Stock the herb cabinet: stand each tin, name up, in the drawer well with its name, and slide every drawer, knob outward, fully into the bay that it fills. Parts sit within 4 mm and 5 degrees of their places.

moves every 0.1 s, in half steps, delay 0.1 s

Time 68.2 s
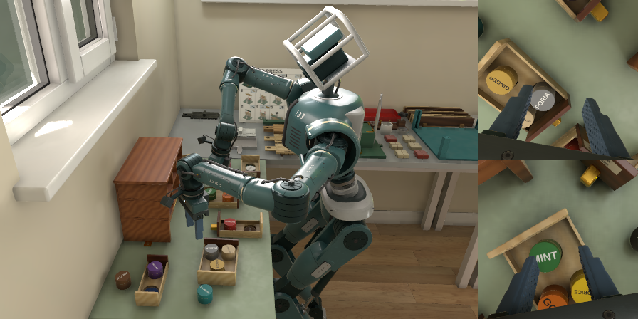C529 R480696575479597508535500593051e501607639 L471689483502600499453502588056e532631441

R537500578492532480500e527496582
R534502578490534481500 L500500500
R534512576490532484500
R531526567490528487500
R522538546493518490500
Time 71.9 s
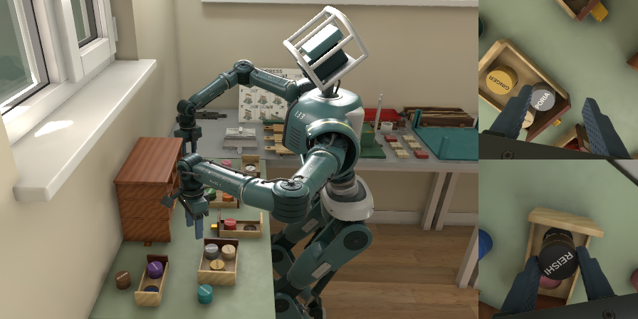C529 R452700622500600500570500571040e508620664 L471689483502600499453502588056e532631441

R500500500500502500500
hold
hold
R501514499
R503526497e494506494
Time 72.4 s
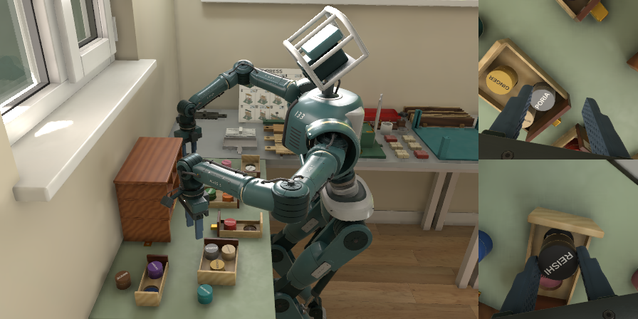C529 R452701622500600500571500571040e508620664 L471689483502600499453502588056e532631441

R503532497e493508493
R501530499
R500526500
R500518500500498500510
R500510500500498500506
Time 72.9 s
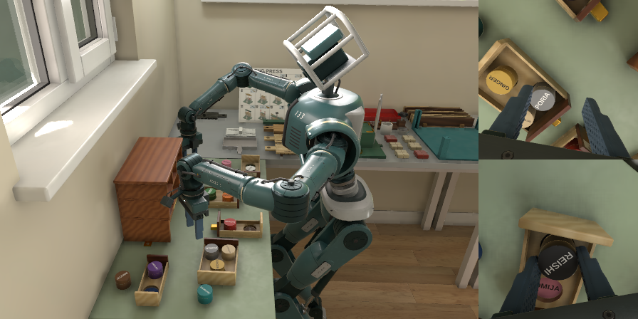C529 R452708621500600500571500571040e506623663 L471689483502600499453502588056e532631441

R500504500500500500500
hold
hold
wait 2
R503480500
R508460500
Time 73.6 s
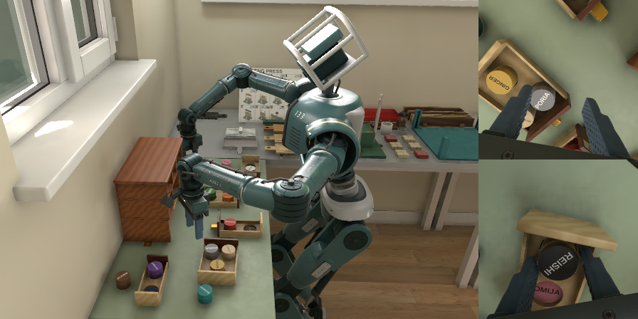C529 R452708621501600500571499571046e507623663 L471689483502600499453502588056e532631441

R530442502
R556440507500498500500
R580456511500496500500
R597480512500496500510e553474552
R604496510501496499500
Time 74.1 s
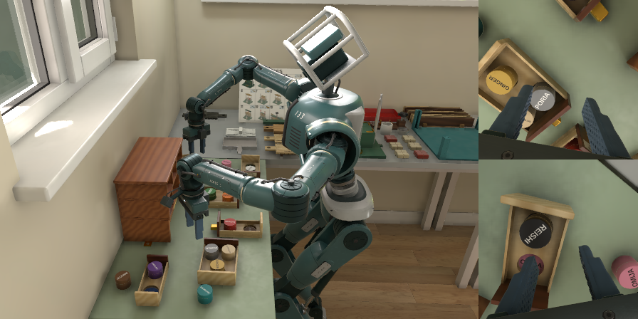C529 R466696623500600500569500572046e517614674 L471689483502600499453502588056e532631441

R604502510500496497500e553508552
R593516510499496499500e547526549
R578530508
R549540505501498499500
R524540502
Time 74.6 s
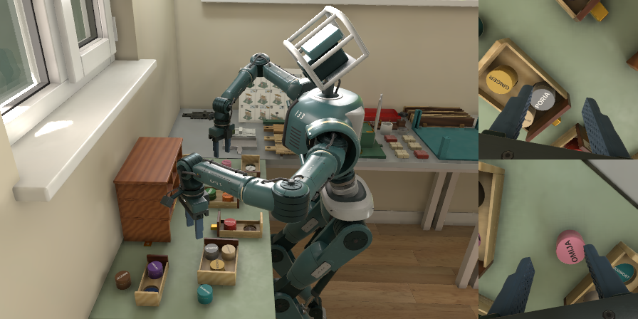C529 R490701626500600500567500574056e527618685 L471689483502600499453502588056e532631441

R508526500e499520504
R501510501e501514504
Re500502500
hold
hold
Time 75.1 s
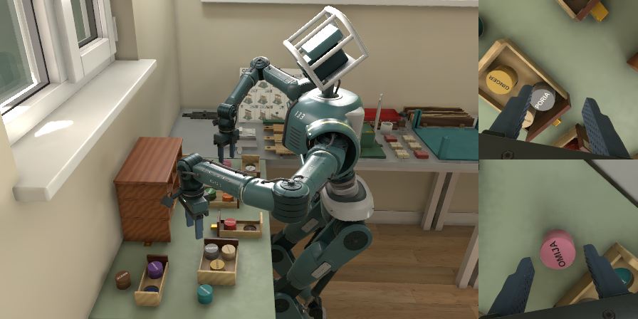C529 R491704626500600501567499575056e527620685 L471689483502600499453502588056e532631441

R500514500
R500526500497500500500
R500528500
R500522500500500500475
R500512500
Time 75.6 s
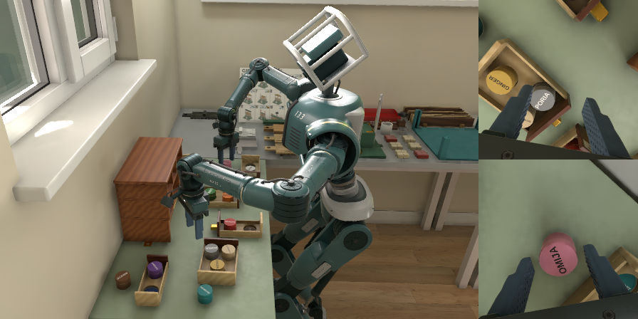C529 R491709626501600500567500575054e526623685 L471689483502600499453502588056e532631441

R500506500
hold
R500502500
hold
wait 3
R500484500
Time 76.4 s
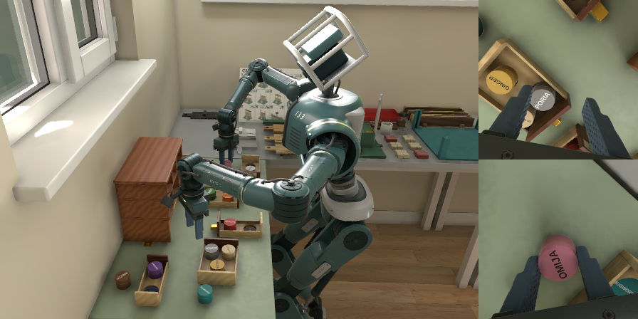C529 R491710626500600500567500575040e525623684 L471689483502600499453502588056e532631441

R500460500
R494432497
R485418490
R461428477
R436448462500502500500e457470458
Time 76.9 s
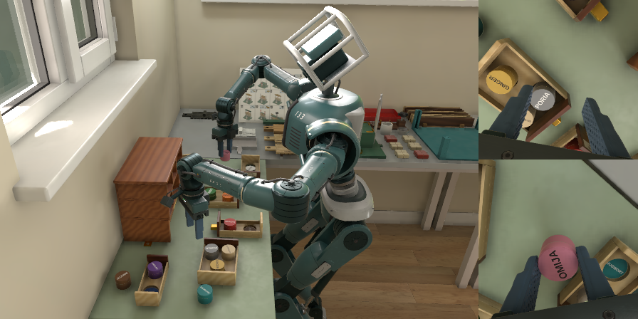C529 R487694624500600500567500575040e526617684 L471689483502600499453502588056e532631441

R420472452500504500500e440476441
R413490450500506500500
R413502450
R416506450499504501500
R429522458
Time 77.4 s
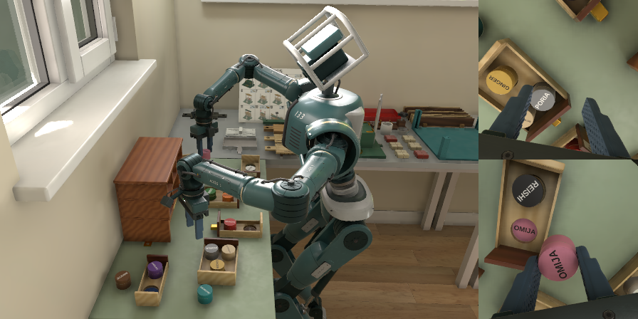C529 R465691610501600500569499572040e510615666 L471689483502600499453502588056e532631441

R445538469
R469546483501502501500
R485542493
R496528499
hold
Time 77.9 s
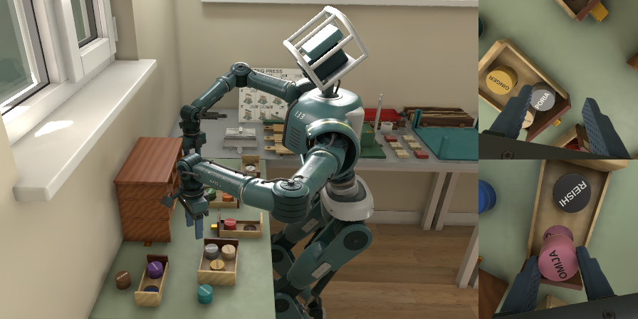C529 R457700606501600500571499571040e504621659 L471689483502600499453502588056e532631441

hold
hold
R500512500
R499524501
R499532501e496512496
R500530500e497510497
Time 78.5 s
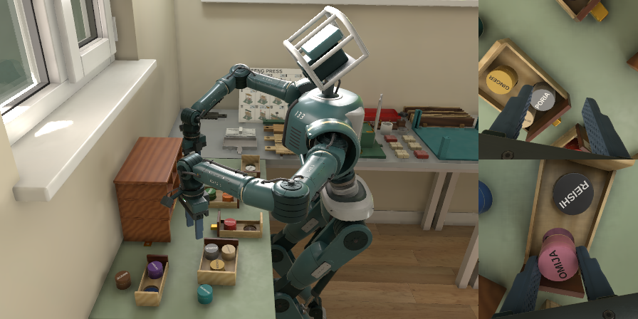C529 R457704606500600500571500571040e504623658 L471689483502600499453502588056e532631441

R501524499e497510497
R501516501500502500510e499506499
R500510500500502500506e500504500
hold
hold
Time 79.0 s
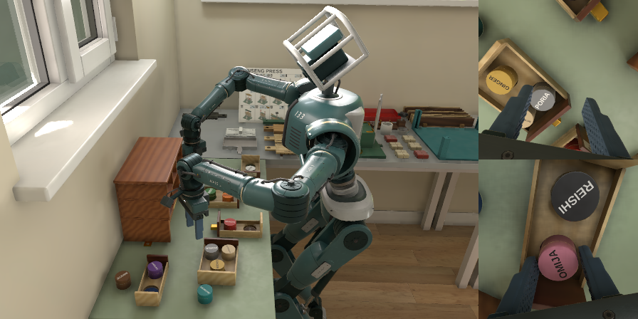C529 R457709606500600500571500570046e503625658 L471689483502600499453502588056e532631441

hold
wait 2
R500482500
R500462497500504500500
R504446487500514500500
R509444478500524500500
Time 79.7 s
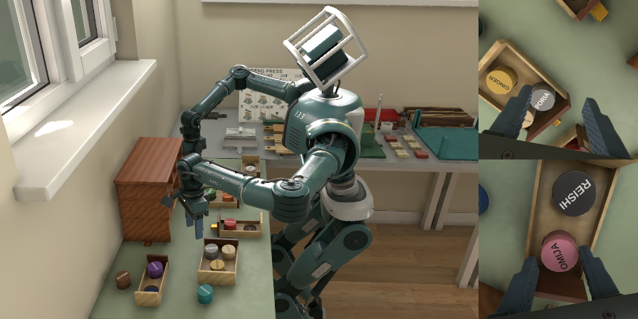C529 R457702605500600500574500567046e504622658 L471689483502600499453502588056e532631441

R512458469500530500500
R512478466499532499488e495478480
R510494465499534499500
R510502465500534500500
R510510470500530500500
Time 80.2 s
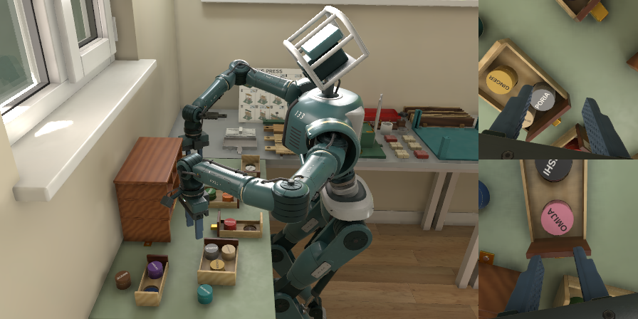C529 R461697595500600500592500540034e503617653 L471689483502600499453502588056e532631441

R507514479500522500500
R504512490500512500500
R501506496
hold
R500500500
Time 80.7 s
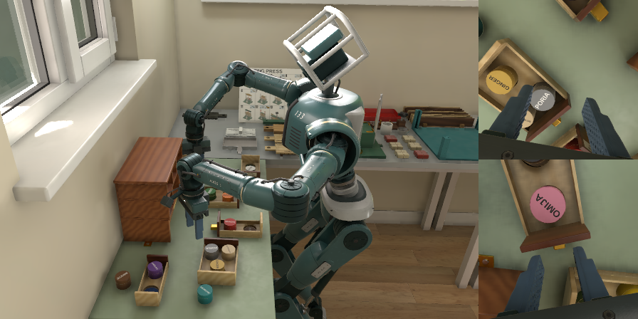C529 R462698593500600500594500533034e502617651 L471689483502600499453502588056e532631441

R500502500
R500514500
R499530501
R499544501
R500550500
R501552499500502500500
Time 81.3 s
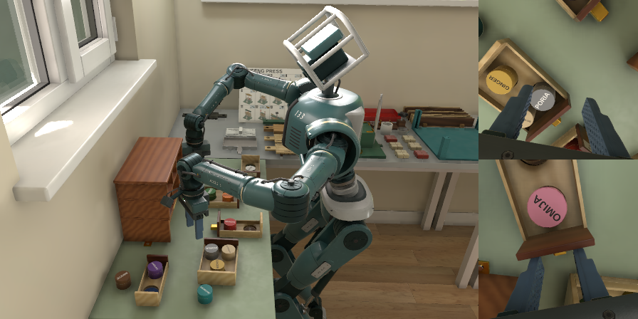C529 R461705593500600500594500533034e500622650 L471689483502600499453502588056e532631441

R500548500
R497536503500500500500
R499524504500500500474
R499512504500500500500
R500506503
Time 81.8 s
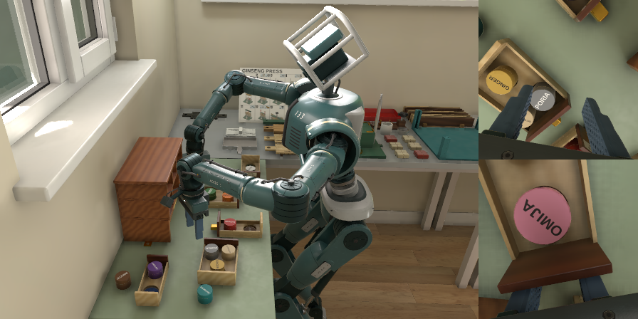C529 R461715594501600500595499532025e499627649 L471689483502600499453502588056e532631441

hold
R499502501
hold
hold
R500486500
R501466501
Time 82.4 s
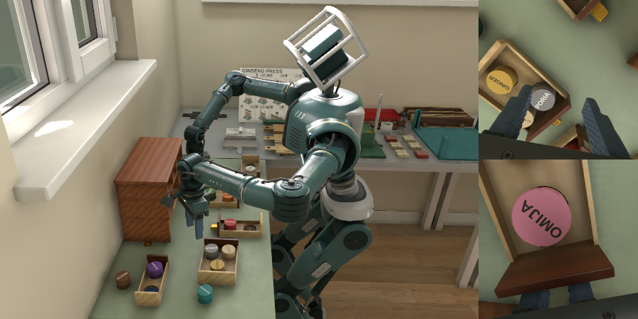C529 R461715594501600500595499532017e499627649 L471689483502600499453502588056e532631441

R504436499500496500500
R514416495501490501500e513448510
R538416491501474501500e517444514
R565430484503458500500e520452517
R585454473501446499500e514468512
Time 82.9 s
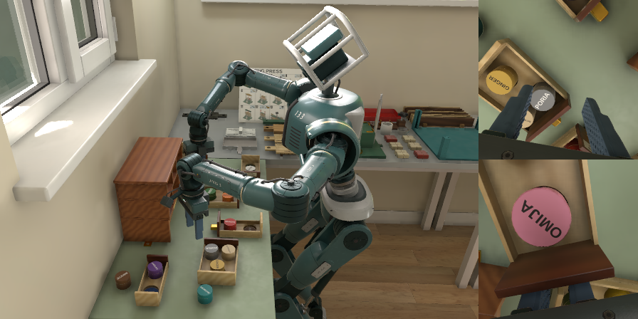C529 R471695591500600500585500553017e503615654 L471689483502600499453502588056e532631441

R593476463501442499500e507478502
R593488449500442500500e497482483
R590492438500444500500
R579492429500442500500
R565492426501440501500
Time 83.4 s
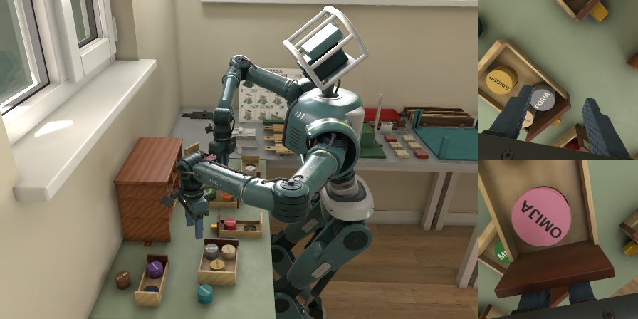C529 R494692576501600500546500589017e502611648 L471689483502600499453502588056e532631441

R544492430501440501500
R522492437500446500500
R501494452500456500500
R486496466500466500500
R476498481499480501500
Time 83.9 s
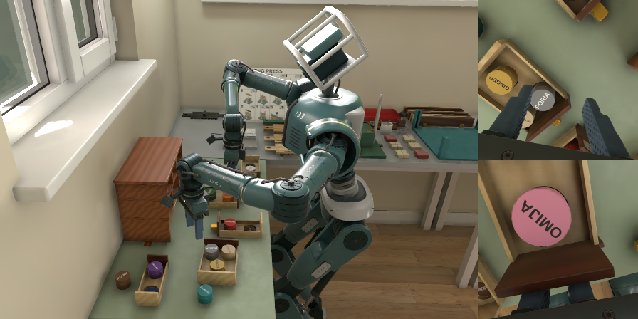C529 R497691564501600501507499600017e498613635 L471689483502600499453502588056e532631441

R472498491500490503500
R482498498
R493498498
Re503490500
hold
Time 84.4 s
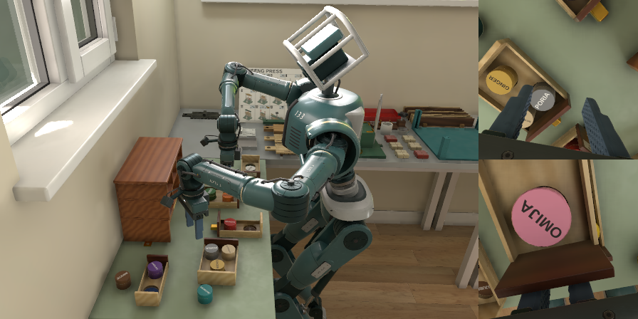C529 R493691562500600501503499600017e498613634 L471689483502600499453502588056e532631441

hold
R493498501
R487496501500500503500
R483498503
R479498501
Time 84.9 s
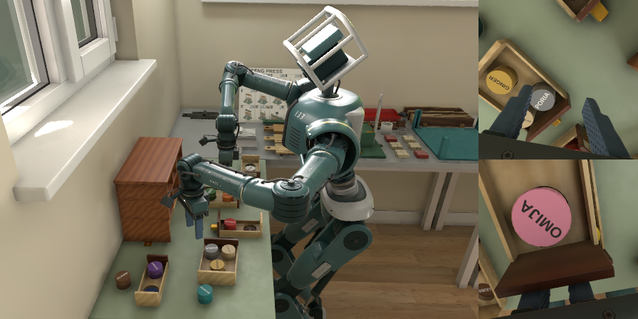C529 R491690563500600500503500600017e498613634 L471689483502600499453502588056e532631441

R476498501
R470498501
R462500501500500503500
R452500502
R443500502
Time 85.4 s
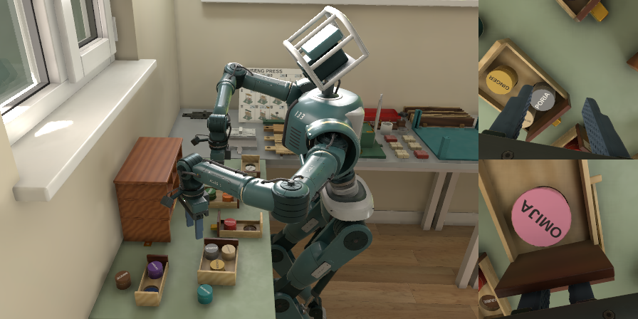C529 R482691563500600500503500600017e498615633 L471689483502600499453502588056e532631441

R442498503
R452500502
R465500501500500500510
R480500500
hold
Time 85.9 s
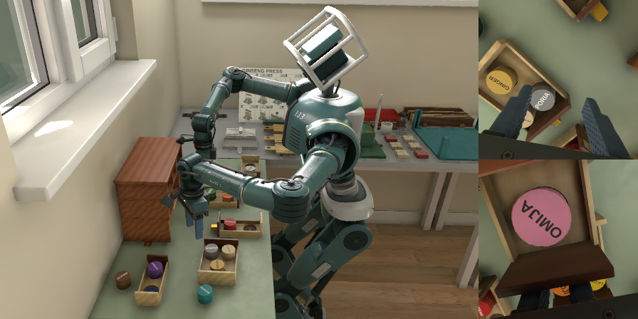C529 R471691563500600501503499600027e497618631 L471689483502600499453502588056e532631441

hold
R500500500500500503500
R493494501501500513500
R484490501501500524500
R473490501501500533500
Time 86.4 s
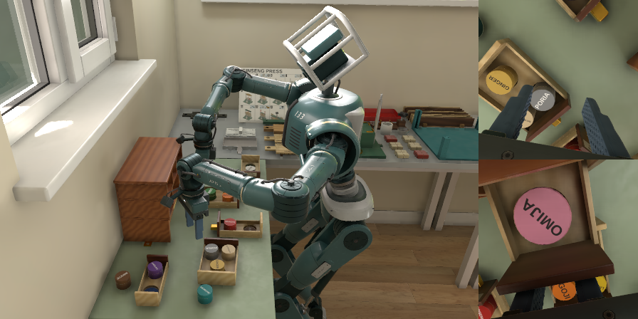C529 R470690563491600501503499600027e497616632 L471689483502600499453502588056e532631441

R466494502501502535500e509468497
R463496502501502538500
R466498502501500538500
R467500501502500537500
R469500499502500537500
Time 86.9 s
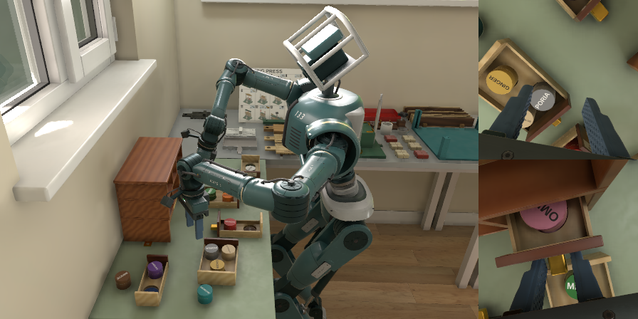C529 R461689564458591502504500600027e499609630 L471689483502600499453502588056e532631441

R472500500501500535500
R472500502501500533500
R476500501501500521500
R483500500
R484500501500500503500
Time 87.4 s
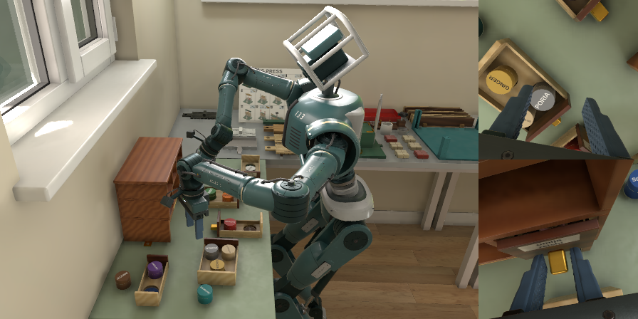C529 R454689564439579502504500600027e499609627 L471689483502600499453502588056e532631441

R487500501
R492500500
hold
hold
hold
R516496502
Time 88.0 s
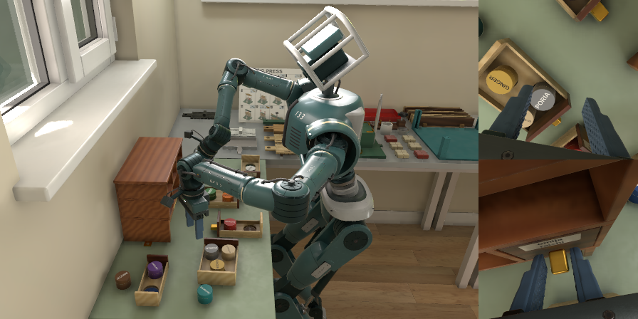C529 R453689564439579502503500600027e499609627 L471689483502600499453502588056e532631441

R540496501500500500500
R568498498500500492500
R588504499499500482507
R592510503499498473500
R588512504499498467500
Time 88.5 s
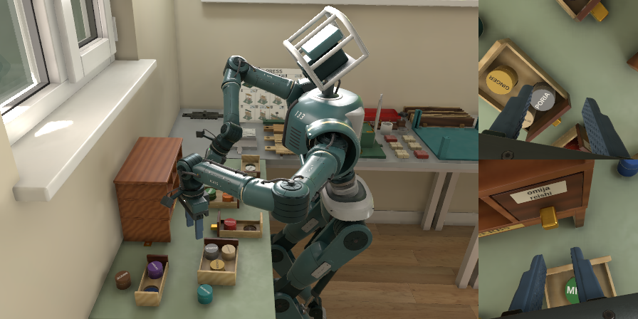C529 R470689564448585501503500600034e500607629 L471689483502600499453502588056e532631441

R585514504501500463500
R585516504499500462500e500506514
R585516504499498462500
R585516504499498465500
R585516504499500465500
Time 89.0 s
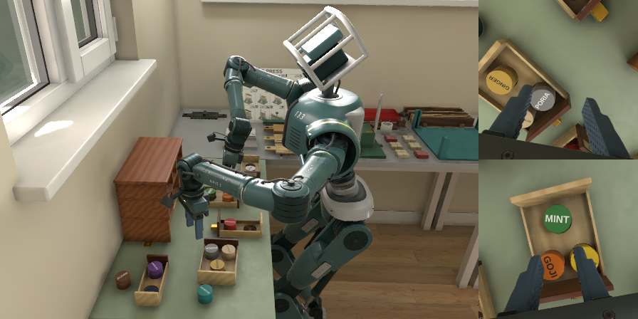C529 R493693565478598501502500600034e500609633 L471689483502600499453502588056e532631441

R582518504499500465500
R565520504499500470500
R544524502500500480500
R521516502
R508506500500500497500
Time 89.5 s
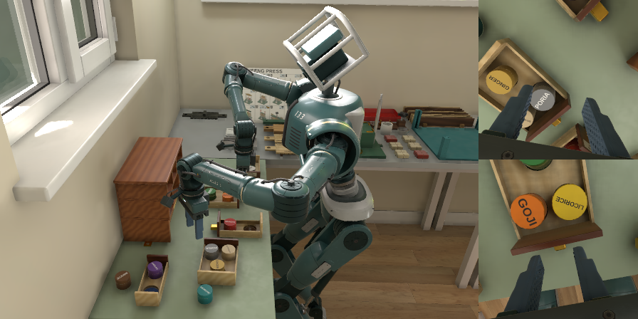C529 R508698566500600501502499600034e498615635 L471689483502600499453502588056e532631441

R500500500
hold
hold
hold
R500516500
R497532500500498500500
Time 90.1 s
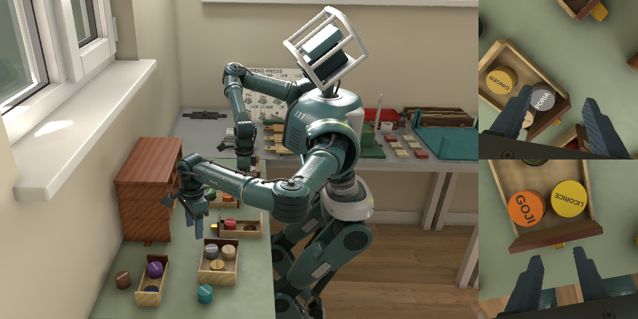C529 R508698566500600500502500600034e498616635 L471689483502600499453502588056e532631441

R497546500e493520490
R499550499
R501552499
R500548500
R497536500
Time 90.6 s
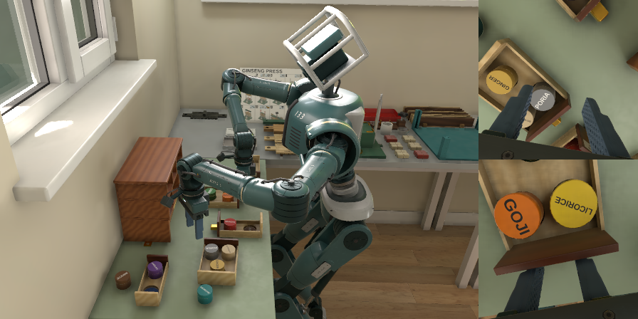C529 R507711566500600501501499600034e496623632 L471689483502600499453502588056e532631441

R496524501499500499474
R496514501
hold
R499502499
hold
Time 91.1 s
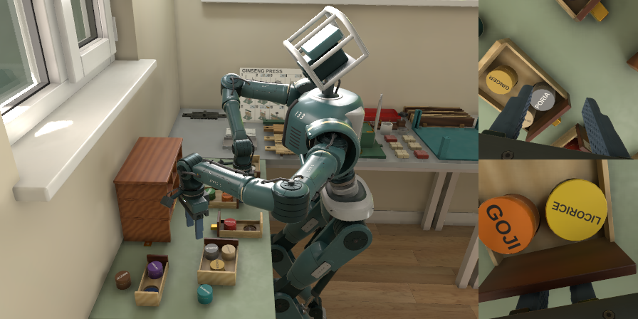C529 R507715566501600500501500600018e496625632 L471689483502600499453502588056e532631441

hold
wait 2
R499486499
R499470499
R499444499
R499426496
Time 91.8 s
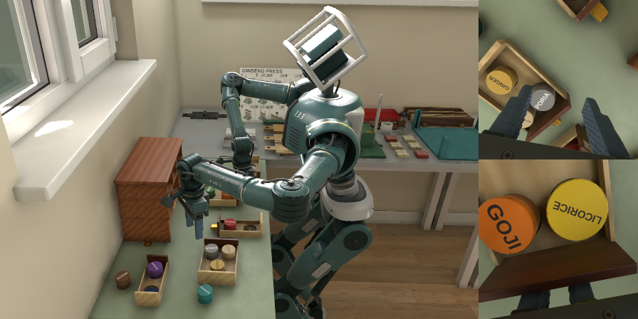C529 R507710566501600500501500600017e496622633 L471689483502600499453502588056e532631441

R491418476
R484422452501500501500
R477442427e501474438
R472466413500502503500e500488422
R469480410
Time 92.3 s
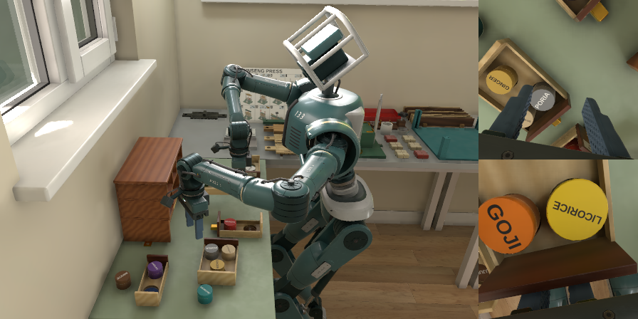C529 R501693550501600501502499600017e497614623 L471689483502600499453502588056e532631441

R470486417
R471490436
R472494457
R472496477
R475496491
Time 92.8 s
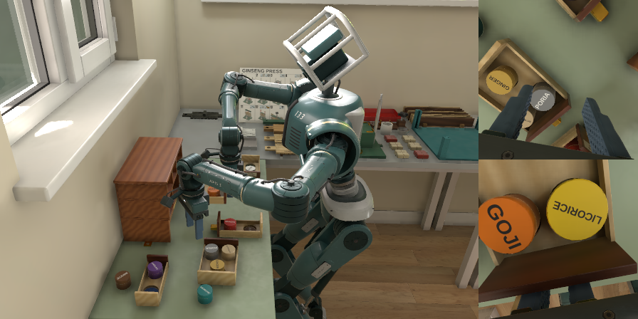C529 R494691537501600500502500600017e498617609 L471689483502600499453502588056e532631441

R482496498
hold
hold
hold
R494500500501502504500
R487500501
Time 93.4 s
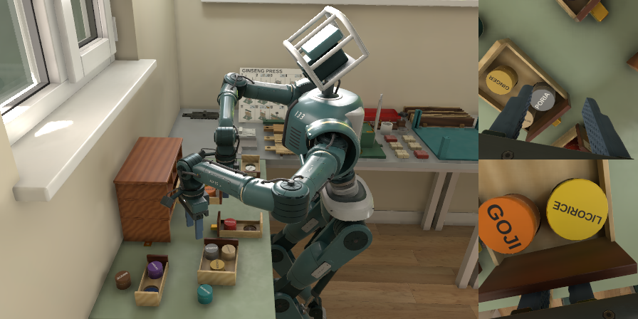C529 R492691537501600500502500600017e498618609 L471689483502600499453502588056e532631441

R482498501
R479498501
R476498501
R472500500500502503500
R462500501
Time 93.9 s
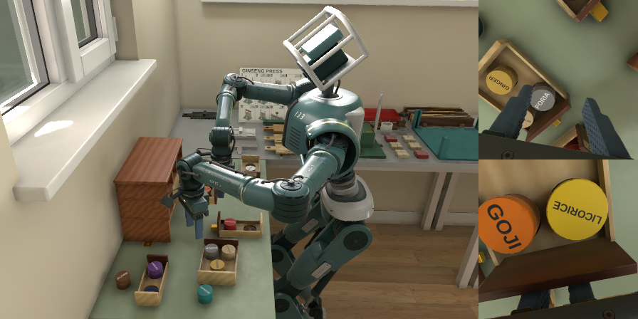C529 R486691537500600501503499600017e498619609 L471689483502600499453502588056e532631441

R450500501500500503500
R443498502
R443498502
R453500503
R466502502500500500510
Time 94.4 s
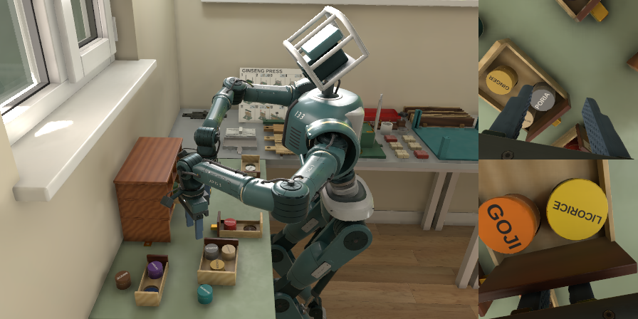C529 R473691537500600501503499600017e497622607 L471689483502600499453502588056e532631441

R482500501
hold
hold
R497500500500500503500
R492496500501500513500
